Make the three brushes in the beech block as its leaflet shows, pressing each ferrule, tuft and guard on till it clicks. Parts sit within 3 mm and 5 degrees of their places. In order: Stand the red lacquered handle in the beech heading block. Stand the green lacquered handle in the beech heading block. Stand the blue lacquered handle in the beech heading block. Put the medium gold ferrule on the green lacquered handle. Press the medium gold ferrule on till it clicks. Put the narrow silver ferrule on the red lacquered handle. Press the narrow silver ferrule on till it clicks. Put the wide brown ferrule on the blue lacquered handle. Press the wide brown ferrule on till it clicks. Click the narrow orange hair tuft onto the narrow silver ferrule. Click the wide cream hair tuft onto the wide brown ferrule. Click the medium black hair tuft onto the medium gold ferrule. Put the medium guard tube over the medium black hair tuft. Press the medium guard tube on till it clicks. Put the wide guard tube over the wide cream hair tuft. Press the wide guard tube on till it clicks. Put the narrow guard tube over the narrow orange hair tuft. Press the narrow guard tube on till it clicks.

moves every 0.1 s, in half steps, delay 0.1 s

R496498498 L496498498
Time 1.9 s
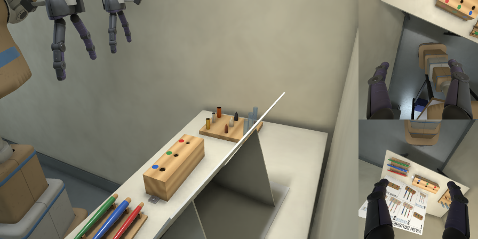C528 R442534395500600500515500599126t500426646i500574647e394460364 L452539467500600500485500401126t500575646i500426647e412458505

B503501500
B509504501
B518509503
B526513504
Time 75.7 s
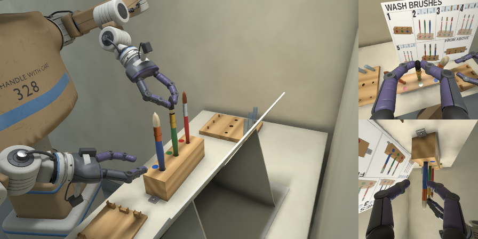C528 R468590374575541553442500582035t500474646i500526647e390541290 L489567406560558445432501427007t500511645i500487646e460512495

L498528504
L498528504
L497524503
hold
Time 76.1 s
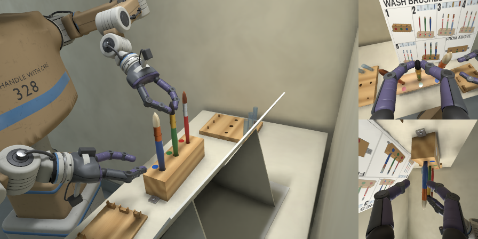C528 R468590374575541553442500582035t500474646i500526647e390541290 L489570406561557445432501427007t500511645i500487646e460514496

L498520504
hold
L498518505t500481491i500529485
L498508505t500493497i500511496
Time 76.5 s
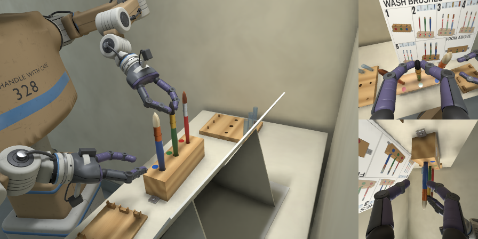C528 R468590374575541553442500582035t500474646i500526647e390542290 L489570406561557445432501427008t500511645i500487646e460514496

L498496504t500501500i500499500
L502480505t500503500i500498500
L507464508501498503500t500505500i500496500
L525458522499492502500t500513500i500489500
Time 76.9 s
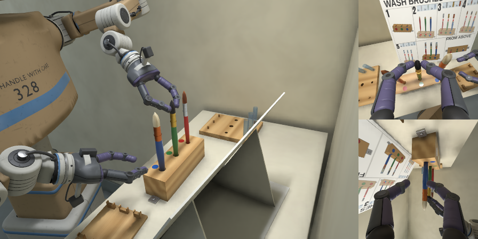C528 R468590374575541553442500582035t500474646i500526647e390542290 L490568406560559445432501427013t500514645i500484646e460513496

L545462540500484500500i500490500
L573472557500478500500i500494500
L593484571500472500500
L603508577500470500500
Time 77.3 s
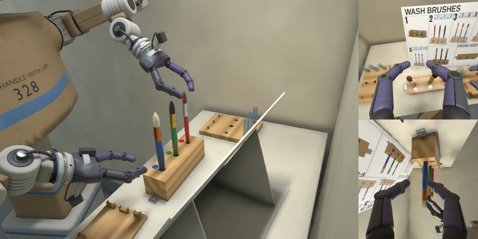C528 R468590374575541553442500582035t500474646i500526647e390541290 L501562415565559453441501419034t500526646i500475646e459509500

L601530577500470500500
L593554571498472499500
L586570567499474497500
L578584561499478497500
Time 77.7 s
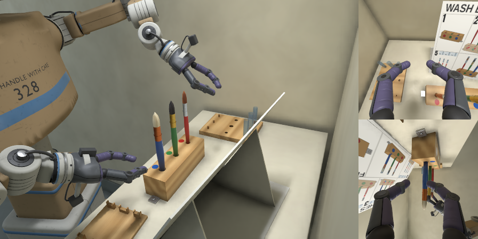C528 R468590374575541553442500582035t500474646i500526647e390541290 L525572432574559469461500408035t500526645i500475646e461517507

L571590556499480497500
L565594551499482497500
L557594543497484497500
L542578528498488495500
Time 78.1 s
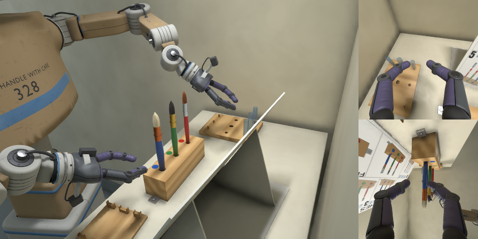C528 R468590374575541553442500582035t500474646i500526647e390541290 L539591443578559479474500404035t500526645i500475646e462530507

L527558512500492496500
L513528501499496497500
hold
hold
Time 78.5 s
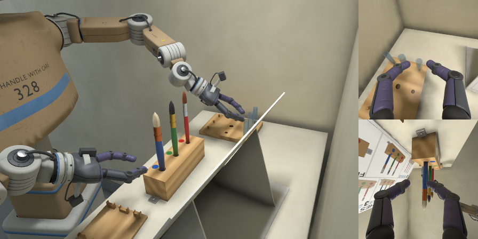C528 R468590374575541553442500582035t500474646i500526647e390541290 L543599444580557482478500403035t500526645i500475646e462535504

hold
hold
hold
L497498501
hold
L497498501
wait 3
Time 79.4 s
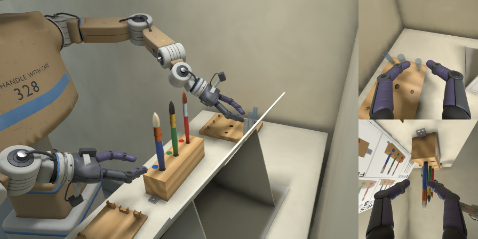C528 R468590374575541553442500582035t500474646i500526647e390541290 L543599444580557481477500403035t500526645i500475646e462535504

L507514499t500496500i500505500
L517530497
L517532497i500505500
L512520499500500500500t500496501i500505500
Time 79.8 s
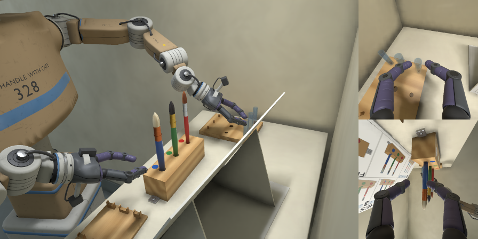C528 R468590374575541553442500582035t500474646i500526647e390541290 L546604443580557481477500403026t500522645i500479646e462539500

L504508502i500505500
Lt500496500i500505500
Lt500494500i500505500
L497494501i500505500
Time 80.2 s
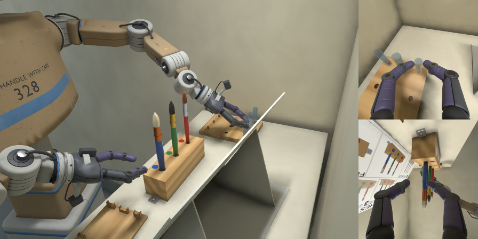C528 R468590374575541553442500582035t500474646i500526647e390541290 L547606443580557482477500403017t500518646i500484647e462540499

L497476501t500499499i500502499
L496454500t500495497i500509496
L486438496500502500500t500490496i500516493
L473430488499508502500t500487495i500519492
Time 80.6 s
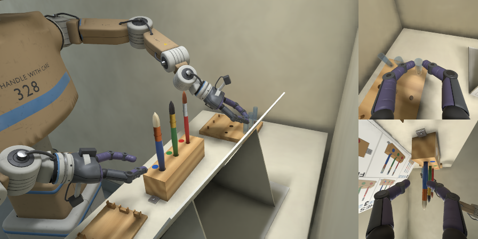C528 R468590374575541553442500582035t500474646i500526647e390541290 L547600443580557481477500403014t500516646i500486646e462537500

L452420474501514503500i500518492
L433408463501520503500i500518492
L418402454501524503500
L414406452501526503500
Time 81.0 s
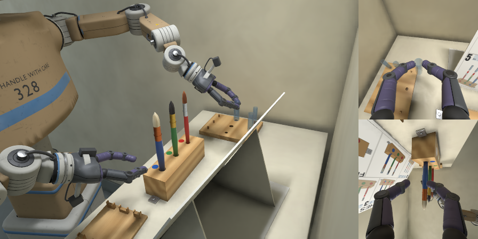C528 R468590374575541553442500582035t500474646i500526647e390541290 L536583436577558473467500406013t500516646i500487646e462527505

L411406449501528503500
L412412447501528503500
L407416445501528503500
L401420442499528502500
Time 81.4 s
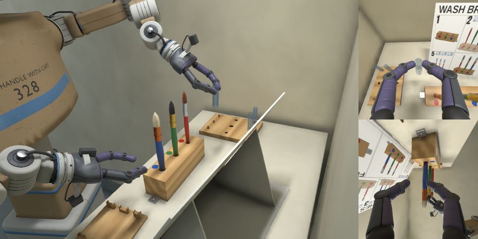C528 R468590374575541553442500582035t500474646i500526647e390541290 L518565425570559459449500414013t500516646i500487646e460515507

L399426441500530500500
L399432441498530499500e483452484
L409444448498528499500
L425460457498524499500
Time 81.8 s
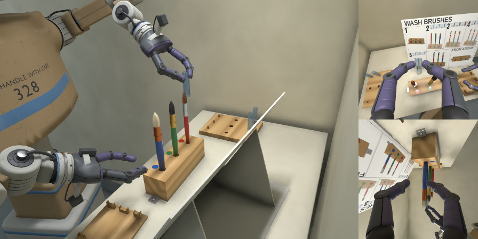C528 R468590374575541553442500582035t500474646i500526647e390542290 L498550412560558445433500426013t500516646i500487646e457504505

L451486473499516502500
L473506488499510502500
L488510497498506499500
L496502500498504499500
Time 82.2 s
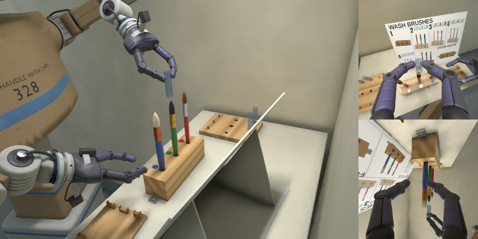C528 R468590374575541553442500582035t500474646i500526647e390542290 L489549406554558439425500434013t500516646i500487646e456501503

hold
hold
L502506505
L504514506499500502500
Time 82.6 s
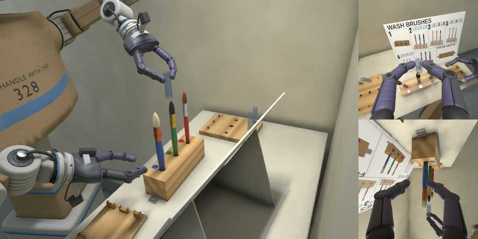C528 R468590374575541553442500582035t500474646i500526647e390542290 L489549406554557438424500435013t500516646i500487646e456503503

L504520506
L501526503
L497542501
L496556500
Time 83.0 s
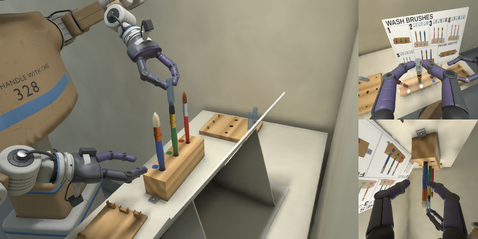C528 R468590374575541553442500582035t500474646i500526647e390542290 L490556406553558438424499434013t500516646i500487646e458507504

L495558502
L497548503
L497526503
hold
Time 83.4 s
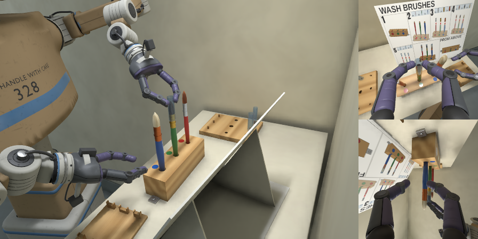C528 R468590374575541553442500582035t500474646i500526647e390542290 L489566406553558438424499434013t500516646i500487646e460514503

hold
hold
Lt500490496i500513495
L499494502t500497499i500505499
L499484502t500501500i500499500
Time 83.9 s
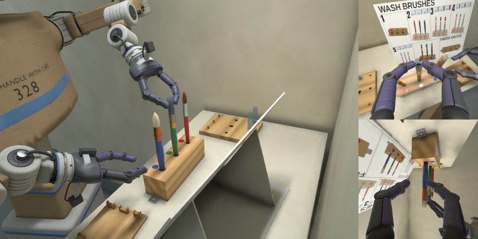C528 R468590374575541553442500582035t500474646i500526647e390542290 L489566406553558438424499434013t500516646i500486646e460514503

L497472501t500503500i500497500
L497468503t500503500
L497470503
L497480503i500498500
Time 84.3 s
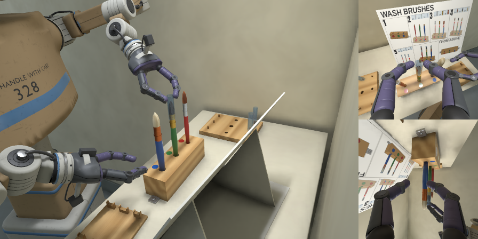C528 R468590374575541553442500582035t500474646i500526647e390542290 L489561406553558438424499435020t500520646i500483646e459510504

Li500498500
L499496502i500498500
Li500498500
Lt500495500i500504500
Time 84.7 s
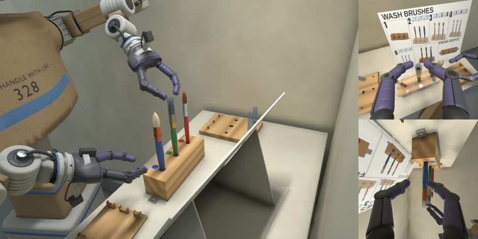C528 R468590374575541553442500582035t500474646i500526647e390542290 L489560406553558438424499435022t500520646i500482646e459510503

hold
Lt500495500
Lt500495500i500505500
Lt500495500
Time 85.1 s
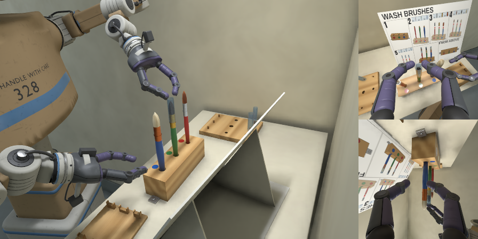C528 R468590374575541553442500582035t500474646i500526647e390542290 L489560406553558438424499435011t500514646i500486646e459510503

Lt500495500i500505500
Lt500495500i500505500
Lt500495500i500505500
L497500503t500496500i500505500
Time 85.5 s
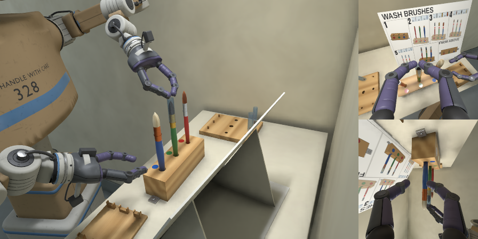C528 R468590374575541553442500582035t500474646i500526647e390542290 L489560406553558438424499435000t500507646i500492647e459510503

L497508503t500498499i500503499
L498518504t500493497i500511495
L499522502t500496498i500506497
L497526503t500491496i500513494
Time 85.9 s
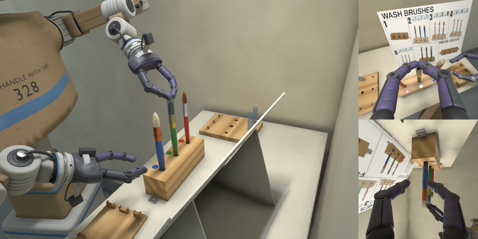C528 R468590374575541553442500582035t500474646i500526647e390542290 L489561406554557437425499434000t500506646i500493646e459511504

L497526503t500485493i500521489
Lt500483491i500524487
hold
Lt500484492
L498522505i500523488
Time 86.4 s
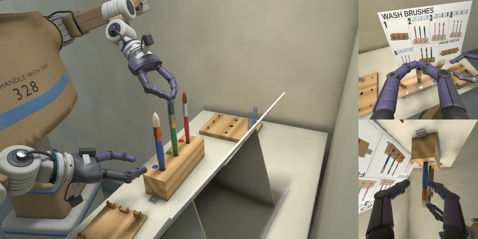C528 R468590374575541553442500582035t500474646i500526647e390542290 L489562406554556437425499434000t500505646i500493646e460512504

L496508505t500493496i500514493
L497490503t500509500i500495499
L500474504t500520501i500482501
L505464509500496500500t500520501i500480502
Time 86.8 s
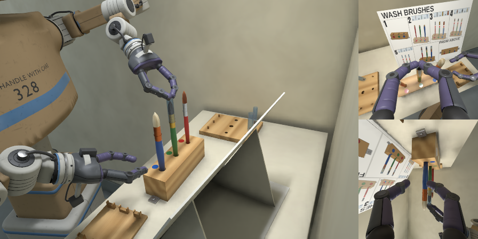C528 R468590374575541553442500582035t500474646i500526647e390542290 L490560406553558438424499435009t500514646i500489645e459510504

L522472525500490500500i500485501
L541490540502486501500i500493500
L568506559502480501500
L583518573502474501500
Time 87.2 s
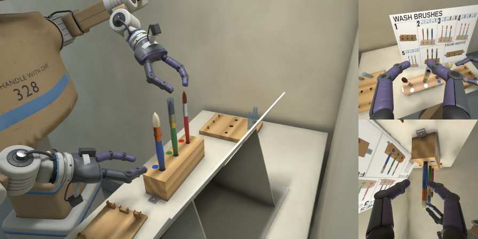C528 R468590374575541553442500582035t500474646i500526647e390542290 L498557414558558444431499428036t500527646i500474647e458509508

L592530579502470501500
L588538577502472501500
L587548575500472500500
L585556574500472500500e507538514
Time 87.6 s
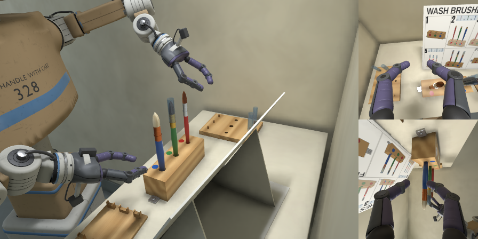C528 R468590374575541553442500582035t500474646i500526647e390542290 L515564428567560455445499417037t500527646i500474647e459513512

L582564572501474498500e507540510
L579568569499476497500e505544509
L577574568500476496500
L572576563500478496500
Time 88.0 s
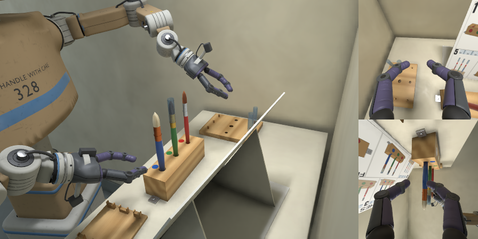C528 R468590374575541553442500582035t500474646i500526647e390541290 L535580445575559470463500407037t500527646i500474647e460524515

L564578558499480497500
L557574548497482497500
L545562531500486496500
L527544512500490496500
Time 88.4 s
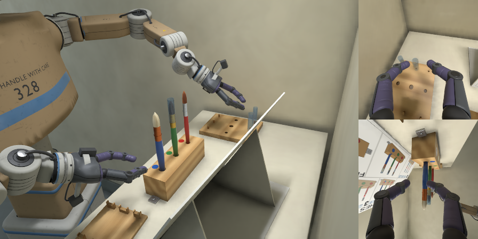C528 R468590374575541553442500582035t500474646i500526647e390541290 L547595454578558479474500403037t500527646i500474647e461532514

L513524501
L501508498
hold
hold
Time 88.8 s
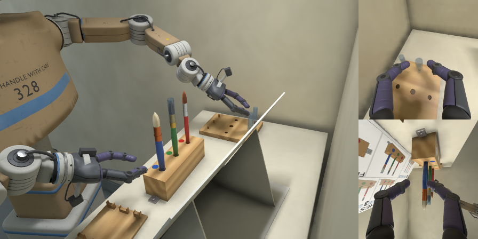C528 R468590374575541553442500582035t500474646i500526647e390541290 L550599455580557482477500403037t500527646i500474647e461536510

L508514497t500495500i500505500
L516530494
L516532494t500495500i500505500
L510520498t500495500i500505500
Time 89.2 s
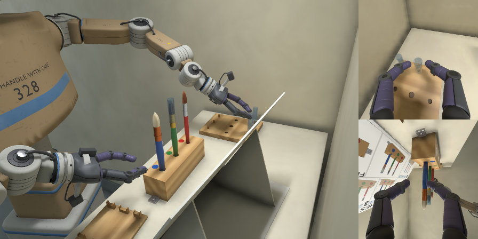C528 R468590374575541553442500582035t500474646i500526647e390541290 L552604454580557482478500403029t500523646i500478647e461539507

L504510500t500495500i500505500
Lt500495500i500505500
Lt500495500i500505500
L497492503t500499500i500501500
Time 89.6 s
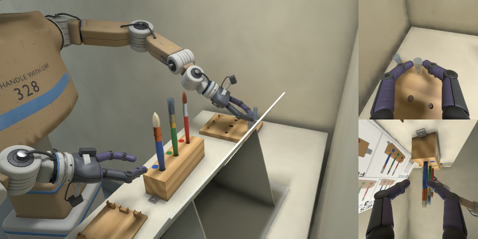C528 R468590374575541553442500582035t500474646i500526647e390541290 L553606454580557482477500403018t500517646i500482647e461541505

L497476503t500495498i500508497
L496456500t500490496i500515494
L486436492499504502500t500487494i500520491
L473424483499508502500
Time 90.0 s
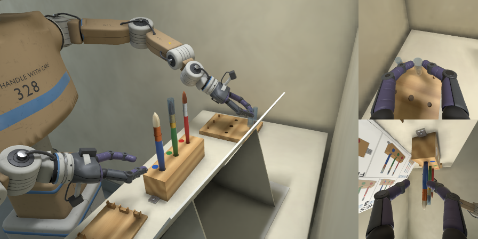C528 R468590374575541553442500582035t500474646i500526647e390541290 L552598453580557481476500403015t500516646i500484646e462536507

L455414469501512503500t500487494i500519492
L441406456501516503500t500487495
L431400444501518503500
L425402442501520503500
